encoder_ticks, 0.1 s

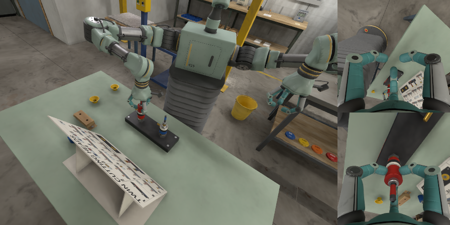R joints 104 48 -108 127 -115 94 -112, 396 -213 114, 0 0 -100, 94 -35 0, 30, tips 0 -23 132, 19 10 132, -20 13 132. L joints 141 67 -112 119 -107 130 45, 345 349 315, 0 -1 -100, 76 65 -1, 29, tips 0 22 133, 19 -11 132, -20 -11 132. Torso joints 347. Base. Camera 924 16 685, -70 -11 -71, -29 95 13
3227,2600,824,3487,735,3121,778,30,0,-23,132,19,10,132,-20,13,132,3656,2813,774,3403,826,3522,2564,29,0,22,133,19,-11,132,-20,-11,132,347,0,0,2048

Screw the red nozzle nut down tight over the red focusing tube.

3194,2607,871,3492,709,3161,1136,15,0,-8,123,0,0,117,0,0,117,3657,2814,775,3404,826,3523,2564,29,0,22,133,19,-11,132,-20,-11,132,346,0,0,2048
